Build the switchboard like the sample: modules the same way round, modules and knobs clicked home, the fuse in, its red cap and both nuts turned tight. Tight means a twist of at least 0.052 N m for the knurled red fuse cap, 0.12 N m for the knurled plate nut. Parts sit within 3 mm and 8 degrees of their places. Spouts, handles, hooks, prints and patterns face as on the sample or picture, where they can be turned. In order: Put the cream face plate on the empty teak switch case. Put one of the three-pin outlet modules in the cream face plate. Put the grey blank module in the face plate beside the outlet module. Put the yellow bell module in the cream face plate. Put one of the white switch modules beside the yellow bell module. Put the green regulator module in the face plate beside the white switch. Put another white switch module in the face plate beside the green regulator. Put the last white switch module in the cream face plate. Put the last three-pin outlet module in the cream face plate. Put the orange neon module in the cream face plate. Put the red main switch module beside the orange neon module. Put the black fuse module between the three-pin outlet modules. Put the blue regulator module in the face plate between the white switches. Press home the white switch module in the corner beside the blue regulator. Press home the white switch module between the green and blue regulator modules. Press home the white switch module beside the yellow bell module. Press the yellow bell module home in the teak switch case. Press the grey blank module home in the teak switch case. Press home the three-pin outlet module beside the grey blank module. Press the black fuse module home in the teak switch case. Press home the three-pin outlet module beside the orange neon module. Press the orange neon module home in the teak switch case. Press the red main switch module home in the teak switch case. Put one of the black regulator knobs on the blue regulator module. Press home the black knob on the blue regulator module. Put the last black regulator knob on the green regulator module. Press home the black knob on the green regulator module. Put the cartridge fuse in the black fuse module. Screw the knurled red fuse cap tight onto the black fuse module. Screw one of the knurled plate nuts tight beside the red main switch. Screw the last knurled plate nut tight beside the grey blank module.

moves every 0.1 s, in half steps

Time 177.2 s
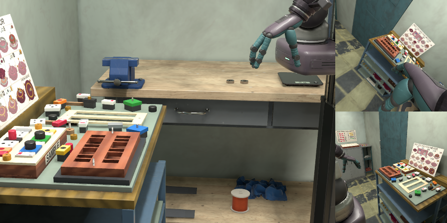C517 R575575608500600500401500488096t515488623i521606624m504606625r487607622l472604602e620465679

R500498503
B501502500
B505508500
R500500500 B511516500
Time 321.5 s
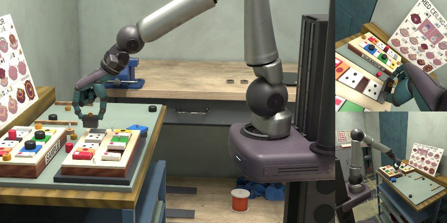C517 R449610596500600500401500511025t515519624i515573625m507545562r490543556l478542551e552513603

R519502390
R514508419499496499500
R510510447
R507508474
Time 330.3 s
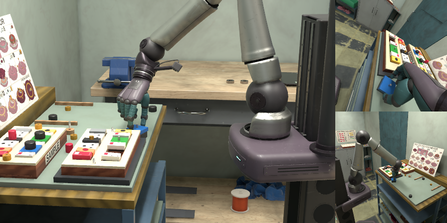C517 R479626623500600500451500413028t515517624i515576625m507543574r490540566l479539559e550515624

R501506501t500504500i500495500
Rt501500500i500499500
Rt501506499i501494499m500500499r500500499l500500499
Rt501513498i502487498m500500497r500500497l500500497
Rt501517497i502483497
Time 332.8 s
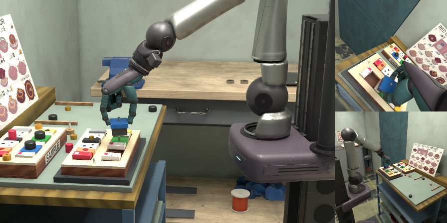C517 R470606574501600500401501489024t515520624i515573625m507545563r490543556l478542551e569511609

R486530438499536501500
R486528447499532504500
R491522459499526504500
R495514476
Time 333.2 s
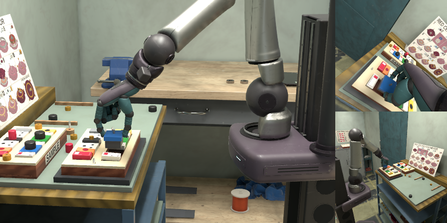C517 R467611565500600500400500506024t515520624i515573625m507545563r490543556l478542551e557512610

hold
hold
R501498501500502500500
hold
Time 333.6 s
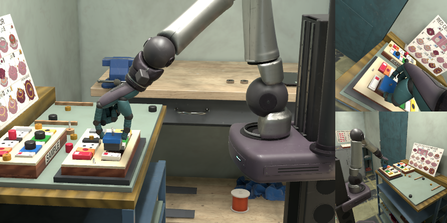C517 R467612564500600500400500508024t515520624i515573625m507545563r490543556l478542551e555513610

hold
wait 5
R502498504
R503500506
hold
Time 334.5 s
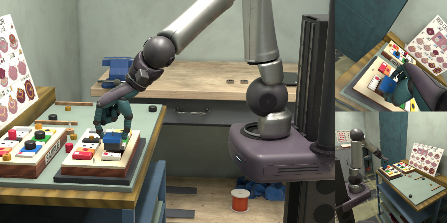C517 R467612564500600500400500508024t515520624i515573625m507545563r490543556l478542551e555513610

hold
hold
R501502501
R501506501
R503516503
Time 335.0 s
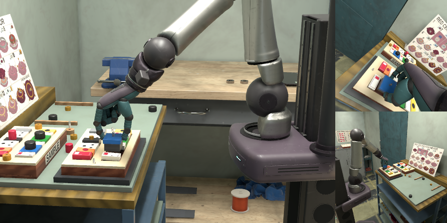C517 R467613564500600500400500508024t515520624i515573625m507545563r490543556l478542551e555513610

R503522503
R503522500
R501518501
R501514501
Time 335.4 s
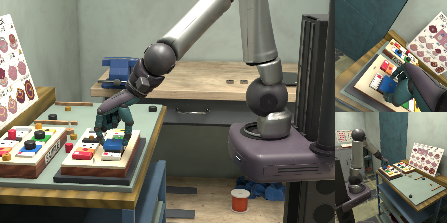C517 R467616564500600500400500508024t515520624i515573625m507545563r490543556l478542551e553513610

R500510503
R501508501
R501508501
hold
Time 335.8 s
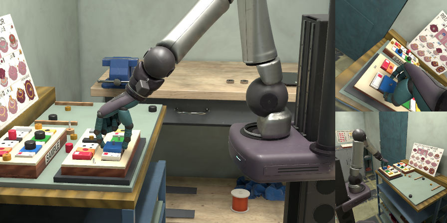C517 R467618564500600500400500508024t515520624i515573625m507545563r490543556l478542551e551514610

hold
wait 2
R503504503
R503508503t501513498i501487498
R503510503t500504499i500495499
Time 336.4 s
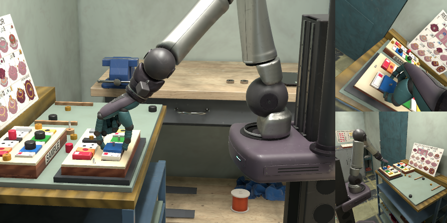C517 R467619564500600500400500509024t515520624i515573625m507545563r490543556l478542551e550514609

R501508501t500499500i500501500
Rt500497500i500503500
Rt500495500i500505500
Rt500494500i500505500m500499505r500498504l500499502
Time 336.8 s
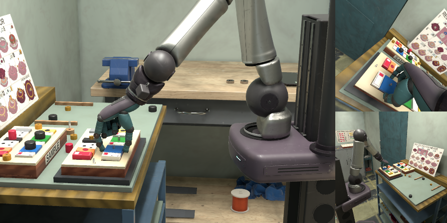C517 R467620564500600500400500508029t515517624i515577625m507545563r490543556l478542551e549514609

R501496501t500496500m500498507r500499503l501498505
R501488501t500499500m500498507r500498507l500499504
R501480496m499500506r500500504
R499472480r500500504l500500502
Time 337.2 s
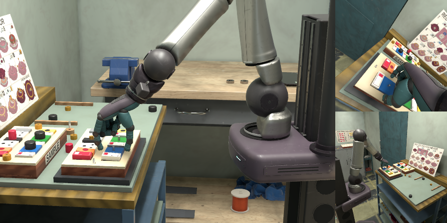C517 R467619564500600500400500508033t515513624i515580625m507543571r490541562l478540556e550514609

R497472465m500501503r500500502
R497478459r500500502
R498490463r500500502l500500502
R499496477
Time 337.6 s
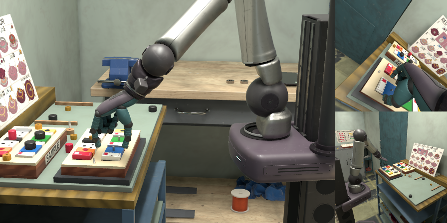C517 R467615558500600500400500508034t515513624i515580625m506543574r490541565l478540557e549514608

Rr500499501l501500501
Rr500499501l501500501
Rl501499501
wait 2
Rt505502501i500503500m500500501
Rt530518498i502519498m499499515r500499505l500500501
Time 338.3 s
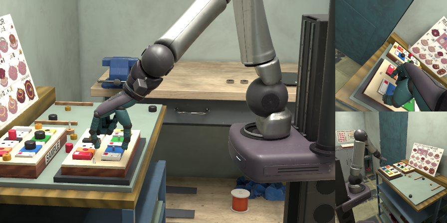C517 R467615556500600500400500508033t516514625i515581625m506543574r490540566l479539560e548514608

Rt550540486i505542489m497528545r499509534l500500514
Rt548560468i509552477m497581544r494552553l492522540
Rt520568456i508538479m499602515r493596531l483564537
Rt494554461i507519486m501578487r494589501l478580510
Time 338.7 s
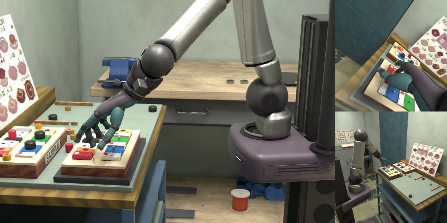C517 R467615556500600500400500508037t574572596i523633607m503615625r486588621l472560600e548514608

Rt484531479i504508492l486559488
Rt491508496i501501500m500507494l496523486
Rt496494506i494479516m499479512r501494504l500503497
Rt493479513i491446528m499431514r502455517l503480512
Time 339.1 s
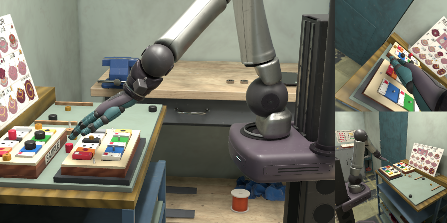C517 R467615556500600500400500508025t560599578i524636605m504643612r483636605l458618589e548514608

Rt482466511i492420522m501404481r506414496l512440509
Rt470456501i498433506m503423455r506416459l517427483
Rt471462495i500462497m502465455r504450451l514445460
Rt480476493i501487497l510479465
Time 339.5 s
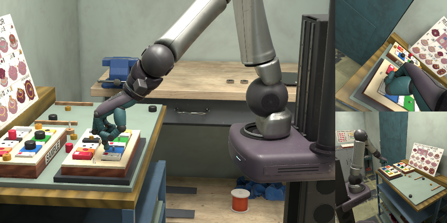C517 R467615556500600500400500508000t532555585i517553626m506544582r489541579l474542579e548514608

Rt492491496i500495499m500499492
Rt498499497m500500497r500500494l501500494
R501500501t499499498l500500496
R501504501t498499498
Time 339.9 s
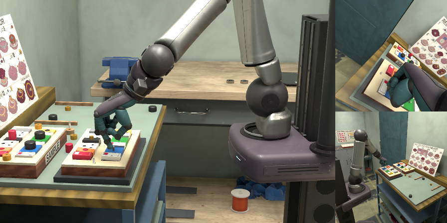C517 R467615556500600500400500508000t523546582i517548624m506544574r490540568l478539561e548514608

R500508503
R500510503
R500514503
R500518503
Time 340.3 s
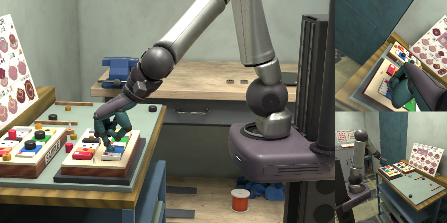C517 R466617556500600500400500509000t522545580i517548624m506544574r490540567l478539560e546515608

R502522504
R502524504i500501500
R503530506
R504532504i500502501
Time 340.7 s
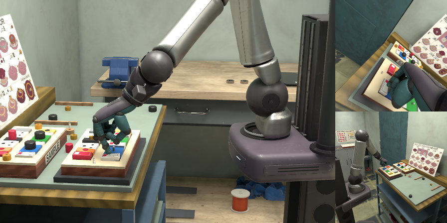C517 R465619557499600499400499508000t522545580i517547624m506544574r490540567l478539560e545515607

R506536505i499504502
R507538504i499503501
Ri499504501
Ri499503501
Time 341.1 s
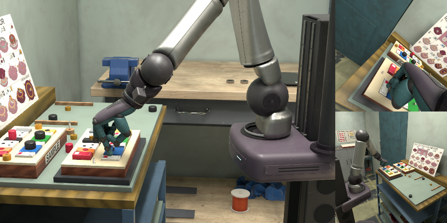C517 R465620557498600499400498508000t521543580i518543623m506544574r490540567l478539560e544515607

Ri499507502
Ri499508503
R507530504
Ri498509503
R509526502i498507502
R510510501i498509503
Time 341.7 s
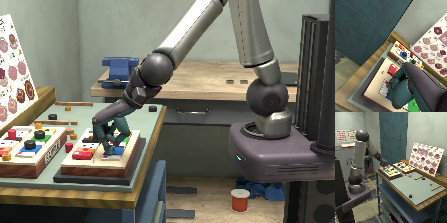C517 R465620557498600499400498508000t521544580i518543623m506544574r490540567l478539560e544515607

R513490498i498509503
R511480499
R507474504i499507502
R504466517i500499500
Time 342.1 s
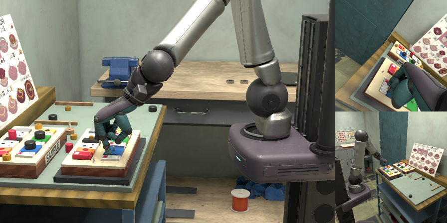C517 R466618556500600500400500508000t522545580i516552626m506544574r490540567l478539560e546515607

R505462534i501497499
R507472558i501497499
R508486577i500498499
R508506583i500499500
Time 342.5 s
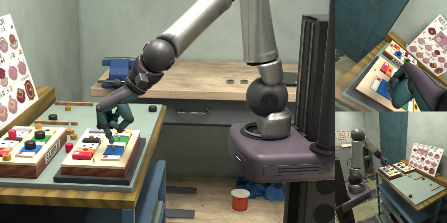C517 R467613564500600500400500508000t522545580i517548625m506544574r490540567l478539560e554513609

R507518576i500499500
R506522556
R505520537
R502520518
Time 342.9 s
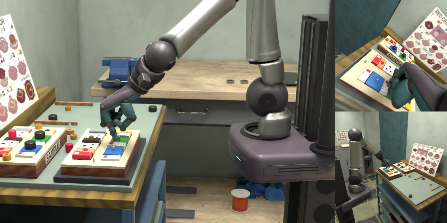C517 R468617575500600500400500508000t521545580i517548624m506544574r490540567l478539560e558512610

R502522510
R500524506
R502526504i500501500
R502530504
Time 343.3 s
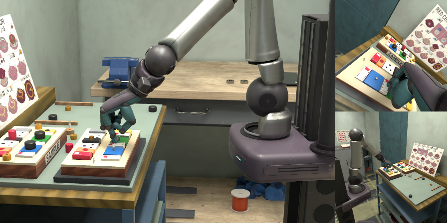C517 R467619576499600499400499508000t521545580i517547624m506544574r490540567l478539560e556512610

R503532503
R503528503i500501500
R504528504i499502501
Ri499503501
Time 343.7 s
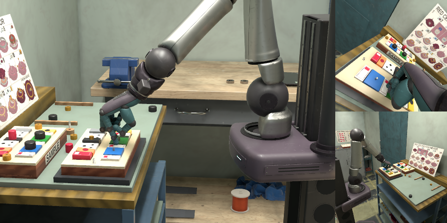C517 R467620576498600499400498508000t521543580i518543623m506544574r490540567l478539560e555513610

R506528503i499505502
Ri499505502
Ri499506502
Ri498507503
Ri498508503
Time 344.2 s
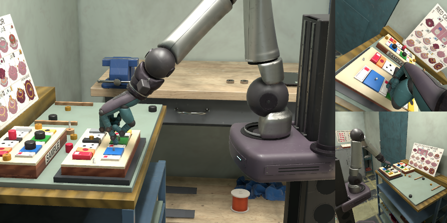C517 R467620576498600499400498508000t521544580i518542622m506544574r490540567l478539560e555513610

Ri498509503
R510518501i498511503
R513498498i498512504
R513484498
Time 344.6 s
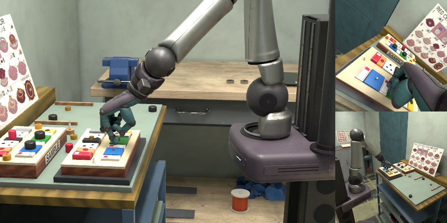C517 R468620576499600499400499509000t521545580i517547624m506544574r490540567l478539560e555513610

R508478500i498511503
R503468508i498508502
R504462522i500497499
R505466545i501493498
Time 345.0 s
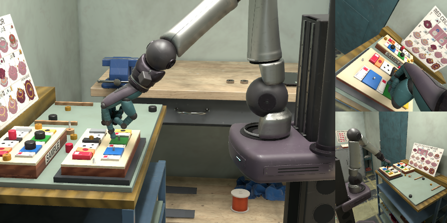C517 R468615578500600500400500508000t522545580i516554626m506544574r490540567l478539560e560512610

R508478569i501492498
R508498580
R508514580
R508522566
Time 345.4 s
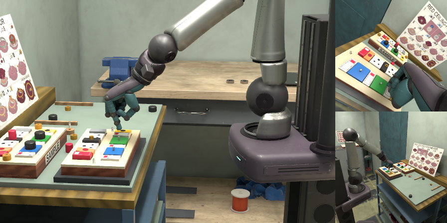C517 R469615590500600500400500508000t521545580i517548625m506544574r490540567l478539560e567512609

R507522546
R503520527
R501520514
R499522507
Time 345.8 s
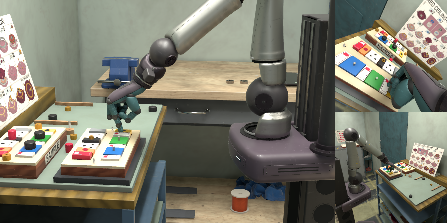C517 R470618595500600500400500508000t521545580i517548625m506544574r490540567l478539560e566512610

R499524504
R502528504
R503530503
R506532503
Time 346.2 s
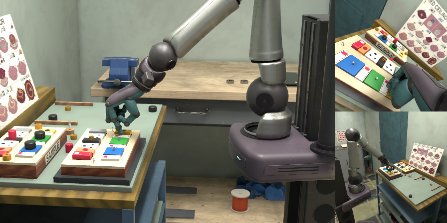C517 R469620595498600499400498508000t521544580i518543623m506544574r490540567l478539560e563512611

R506528503
R507528504
Ri499506502
Ri499507503
